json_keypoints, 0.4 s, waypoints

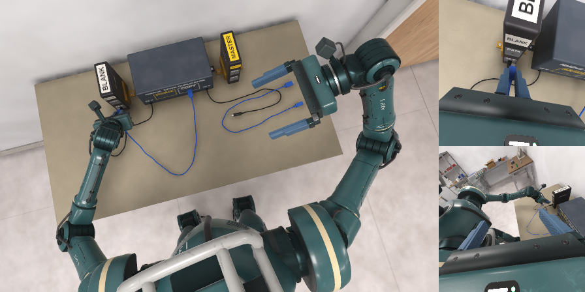R 354 -181 510, -6 93 -36, 98 -2 -20, 110. L 567 227 109, 59 0 -80, 0 -100 0, 13. Base. Camera 216 -47 1054, 16 -4 -99, -26 -97 -1
{"right": {"points": [360.6, -292.3, 553.7, 289.9, -179.8, 522.7, 417.4, -181.8, 497.2]}, "left": {"points": [495.7, 227.1, 205.5, 567.0, 210.6, 109.0, 567.1, 243.3, 109.0]}, "base": [0.0, 0.0, 0.000]}

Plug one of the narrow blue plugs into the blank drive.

{"right": {"points": [360.3, -292.2, 553.8, 289.6, -179.6, 522.8, 417.1, -181.6, 497.4]}, "left": {"points": [499.5, 228.6, 206.1, 571.1, 218.3, 109.8, 571.2, 238.3, 109.9]}}
